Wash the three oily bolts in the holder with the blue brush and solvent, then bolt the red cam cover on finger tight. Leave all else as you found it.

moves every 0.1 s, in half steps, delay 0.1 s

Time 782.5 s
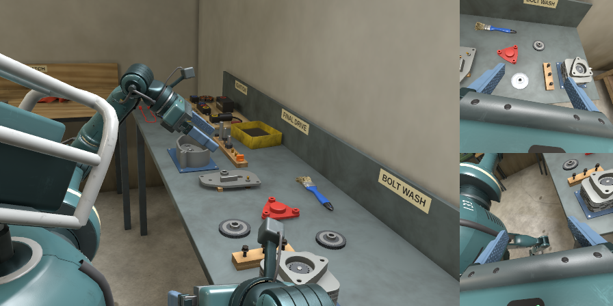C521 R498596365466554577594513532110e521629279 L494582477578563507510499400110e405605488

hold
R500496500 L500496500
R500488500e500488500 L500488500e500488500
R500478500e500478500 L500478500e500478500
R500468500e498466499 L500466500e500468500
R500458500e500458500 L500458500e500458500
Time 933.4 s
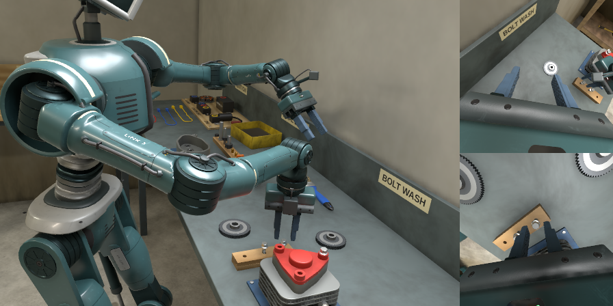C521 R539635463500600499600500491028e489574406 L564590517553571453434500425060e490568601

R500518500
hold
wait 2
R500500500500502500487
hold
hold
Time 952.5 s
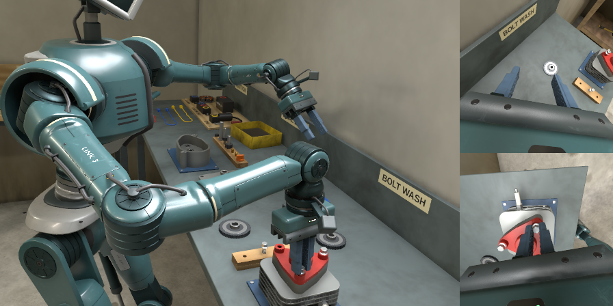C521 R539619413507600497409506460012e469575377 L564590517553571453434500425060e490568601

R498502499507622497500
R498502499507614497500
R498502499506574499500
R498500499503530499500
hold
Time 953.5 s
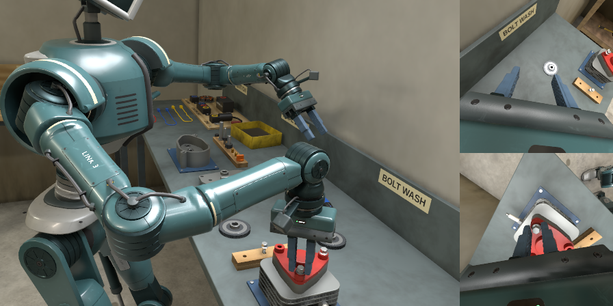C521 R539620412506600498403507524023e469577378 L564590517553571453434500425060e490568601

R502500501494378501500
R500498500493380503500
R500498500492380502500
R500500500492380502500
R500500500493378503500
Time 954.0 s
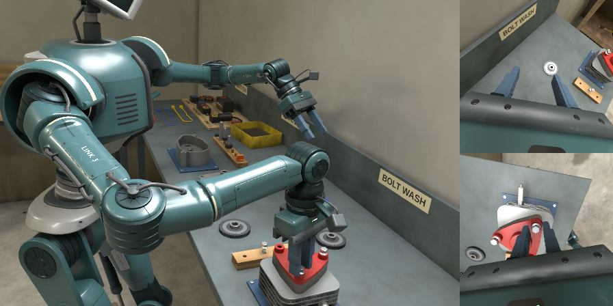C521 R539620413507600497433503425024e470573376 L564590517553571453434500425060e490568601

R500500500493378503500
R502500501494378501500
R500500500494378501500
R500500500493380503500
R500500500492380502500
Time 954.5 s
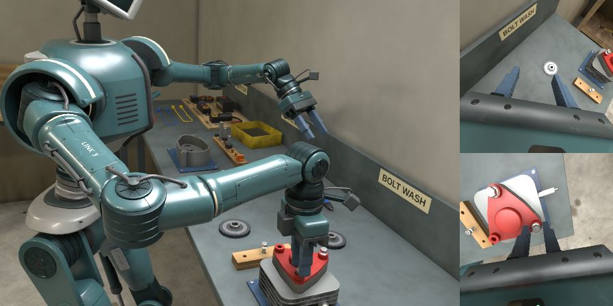C521 R539620413507600498536495407024e470570375 L564590517553571453434500425060e490568601

R502498501492380502500
R500500500493380503500
R500500500493380503500
R501500498493380503500
R500498500494378501500
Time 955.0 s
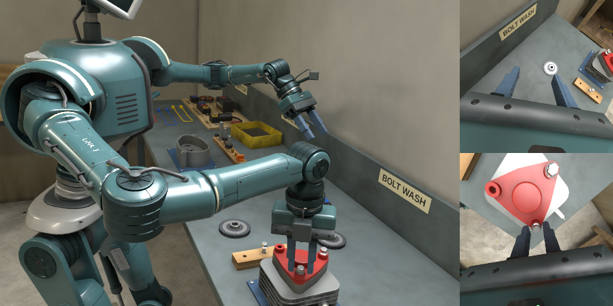C521 R539620413507600497599493488024e470568375 L564590517553571453434500425060e490568601

R500500500494380501500
R500500500492380502500
R502500501492378502500
R501500503493378503500
R500500500493388503500
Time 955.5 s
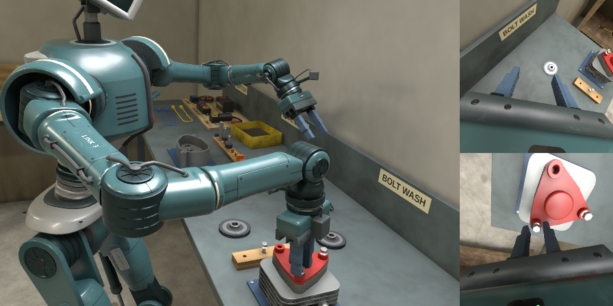C521 R539619413507600497556498583024e470566375 L564590517553571453434500425060e490568601

R500500500494430501500
R500500500498470499500
R500500500500494500500
hold
hold
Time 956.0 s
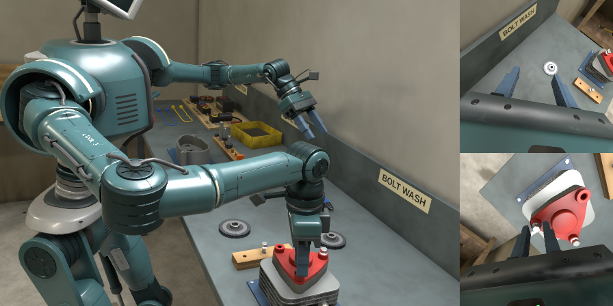C521 R539619413507600497505502600024e470565374 L564590517553571453434500425060e490568601

R500500500500502500476
hold
hold
hold
R500500500500508500500
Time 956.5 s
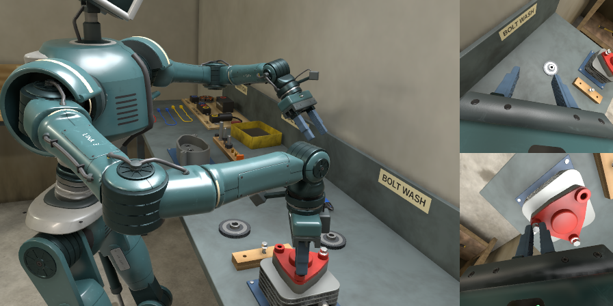C521 R539620413507600497506502600012e470565375 L564590517553571453434500425060e490568601

R500500500503548499500
R500500500506592499500
R500500500508616498500
R500500500508620498500
R500500500507620497500
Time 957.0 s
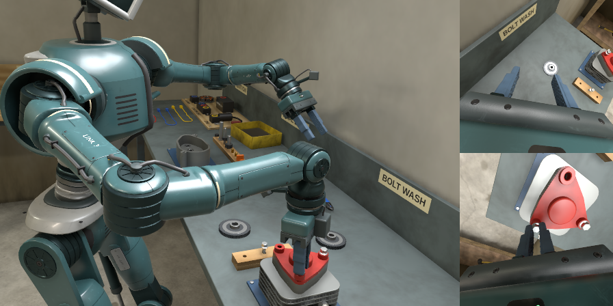C521 R539620413506600497557499582012e470566375 L564590517553571453434500425060e490568601

R500500500507622497500
R500500500508620495500
R500500500508622495500e497504498
R500500500508622495500
R500500500508624498500
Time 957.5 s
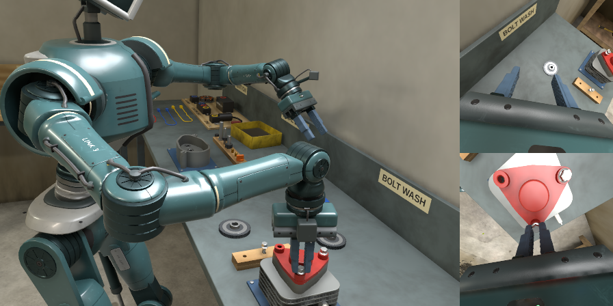C521 R539620413507600497600493500012e470568375 L564590517553571453434500425060e490568601

R500500500508622498500
R500500500507620497500
R500500500507620497500
R500500500507622497500
R501500498507622497500
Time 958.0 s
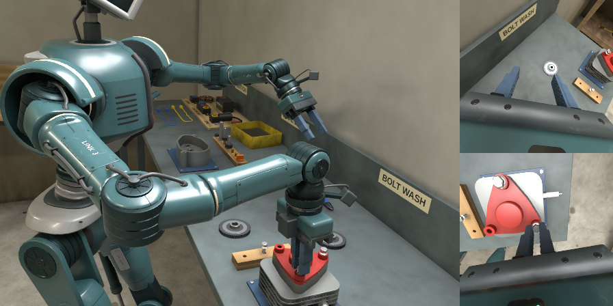C521 R539620413507600498545495411012e470570375 L564590517553571453434500425060e490568601

R501500498507620497500
R501500498507622497500
R501500498507622497500
R501502498508622498500
R501502498508622498500
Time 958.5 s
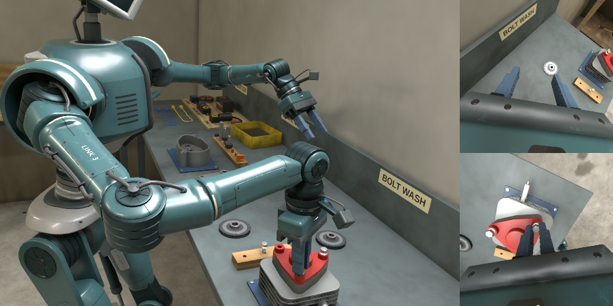C521 R539620413507600497433503426012e470573376 L564590517553571453434500425060e490568601

R501502498507622497500
R501502498507622497500
R501502498507620497500
R499502497507614497500
R499502497504572498500
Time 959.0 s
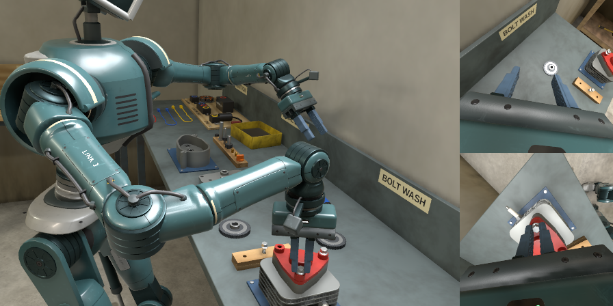C521 R539620413507600497404507525012e470577378 L564590517553571453434500425060e490568601

R499502497502528501500
hold
R499502497500500500500
R499500497498492499512
R499500497496450500500
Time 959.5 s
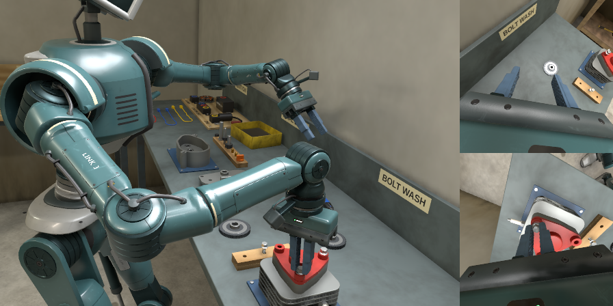C521 R539620413507600498417507555012e470579378 L564590517553571453434500425060e490568601

R501500503494406501500
R501500503493384503500
R500500500493380503500
R500500500493378503500
R500500500493380503500
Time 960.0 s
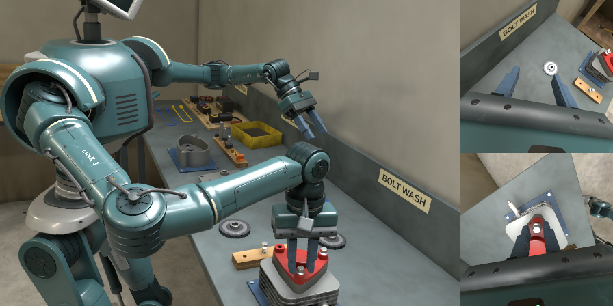C521 R539620413507600498402506482024e470576377 L564590517553571453434500425060e490568601

R500500500493378500500
R500500500493380500500
R500498500493378503500
R500500500493380503500
R502500501493378503500
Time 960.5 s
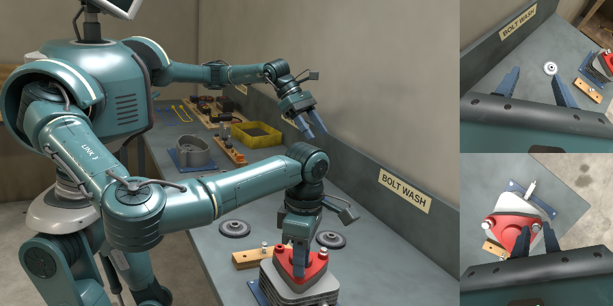C521 R539620412507600497470499405024e470572376 L563590517553571453434501425060e490568601

R500500500492380502500
R500500500493378503500
R499500502493378503500
R500498500494380501500
R500500500494378501500
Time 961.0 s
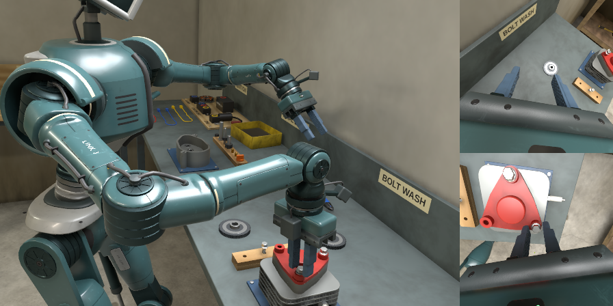C521 R539620413506600497563494422024e470569376 L564590517553571453434500425060e490568601

R500500500493380503500
R500500500492378502500
R500500500493380500500
R500500500493380503500
R500500500493380503500
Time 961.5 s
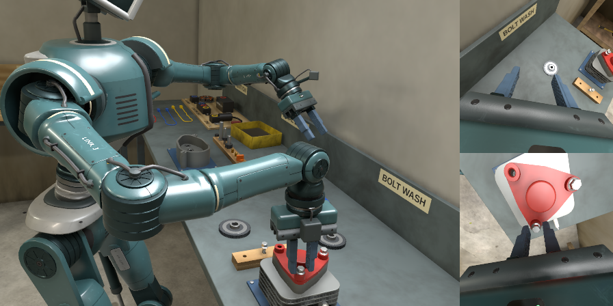C521 R539620413507600497595494531024e470567375 L564590517553571453434500425060e490568601

R502500501493378503500
R500500500492378502500
R500500500493388500500
R500500500494428501500
R500500500499472502500
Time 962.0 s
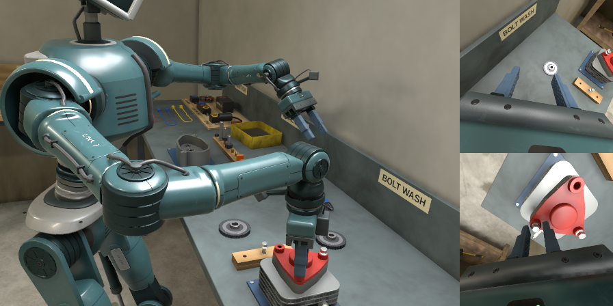C521 R539620413507600497527501596024e470565375 L564590517553571453434500425060e490568601

hold
hold
R498500499500502500476
hold
R500500500
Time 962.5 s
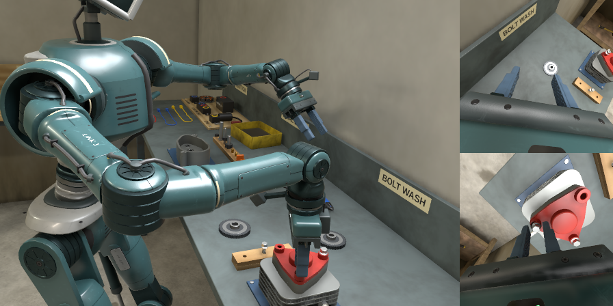C521 R539620413507600498506502600021e470565375 L564590517553571453434500425060e490568601

hold
R500500500500508500500
R500500500503548499500
R500500500506592499500
R500500500507614497500e500500500
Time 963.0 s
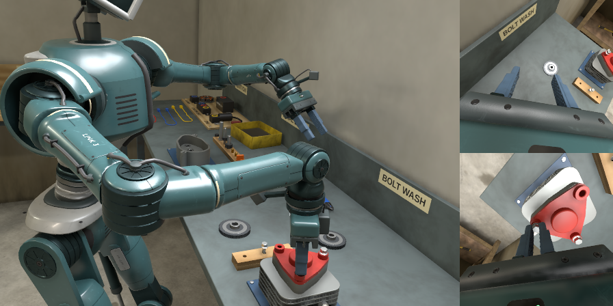C521 R539620413507600498512502599012e470565375 L564590517553571453434500425060e490568601

R500500500507616497500
R500500500507588497500
R500500500506560499500
R500500500503544499500
R500500500503540499500
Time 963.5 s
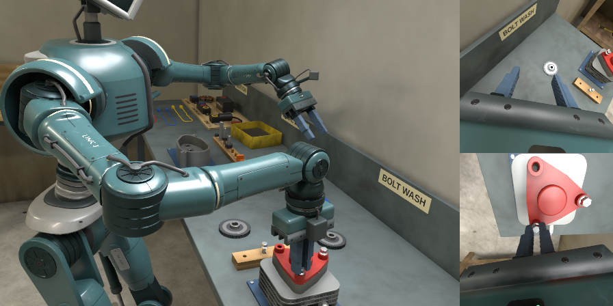C521 R539620413507600498586495550012e470566375 L564590517553571453434500425060e490567601

R500500500503540499500
R500500500504544498500
R500500500504572498500
R500500500507600497500
R500500500507616497500
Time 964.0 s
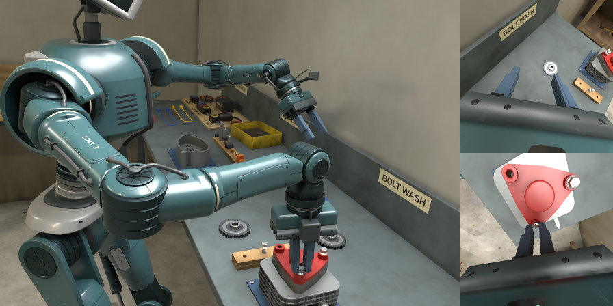C521 R539620413507600498598494516012e470567375 L564590517553571453434500425060e490567601

R500500500507622497500
R500500500507622497500
R500502500507620497500
R500502500507620497500
R500502500508620498500
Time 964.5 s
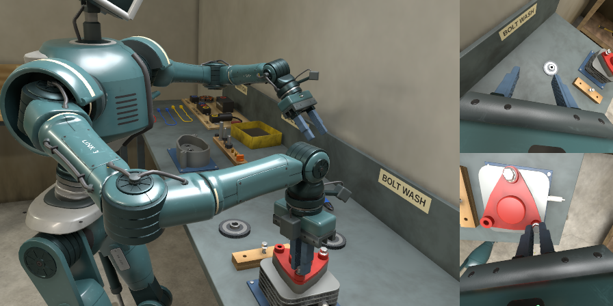C521 R539620413507600497554494416012e470569375 L564590517553571453434500425060e490567601

R500502500508620498500
R500502500507620497500
R500502500507622497500
R500502500507622497500
R500502500508620498500
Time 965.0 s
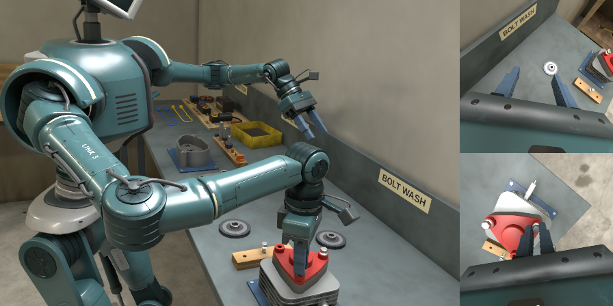C521 R539620413507600497450501413012e470573376 L564590517553571453434500425060e490567601

R500502500508620498500
R500502500508620498500
R500502500507622497500
R500502500507622497500
R500500500507612497500
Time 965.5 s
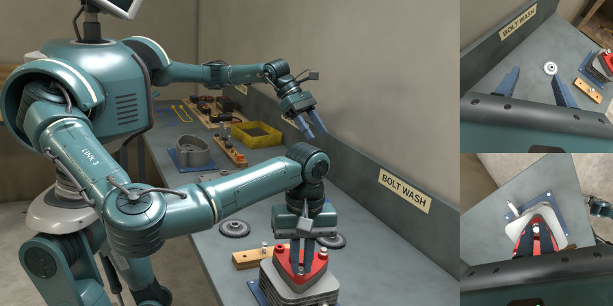C521 R539620413507600497400507504012e470576378 L564590517553571453434500425060e490567601

R500500500506572499500
R500500500503530499500
hold
hold
R500500500497450501512
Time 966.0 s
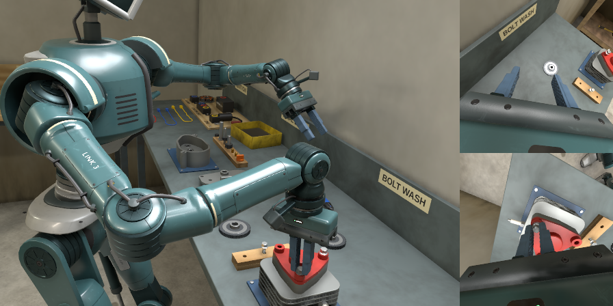C521 R539620413507600498417507556012e470578378 L564590517553571453434500425060e490567601

R500500500494402501500
R500500500493382500500
R500500500493380500500
R500500500492378502500
R501500498493380503500
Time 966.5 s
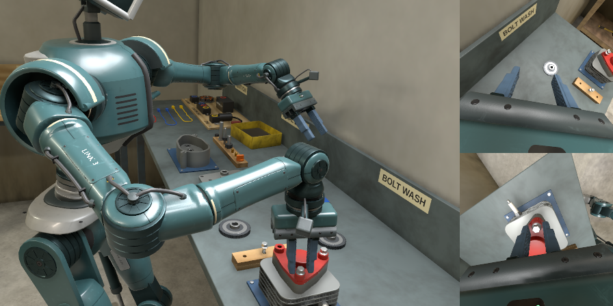C521 R539620413507600498402507482024e469576377 L564590517553571453434500425060e490567601

R501500498493378503500
R500500500493380503500
R500498500493380500500
R500500500493380500500
R500500500493380503500
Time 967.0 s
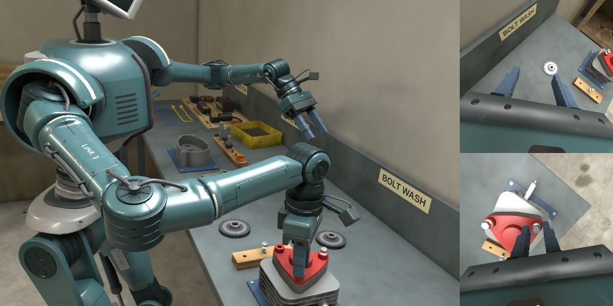C521 R539620413507600497471500404024e470572376 L564590517553571453434500425060e490567601

R500500500493378503500
R500500500493378503500
R500500500492380502500
R500498500492380502500
R500500500493378503500
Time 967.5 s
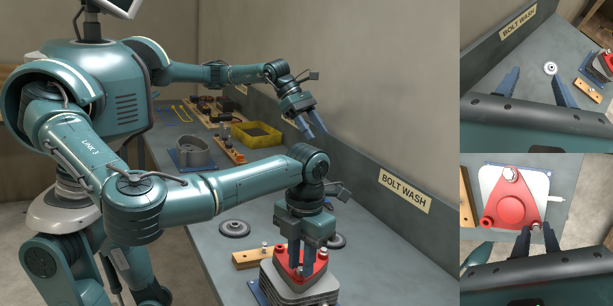C521 R539620413507600497570493429024e470569375 L564590517553571453434500425060e490567601

R500500500493378503500
R500500500494378501500
R500500500494378501500
R500500500492380502500
R502500501492378502500
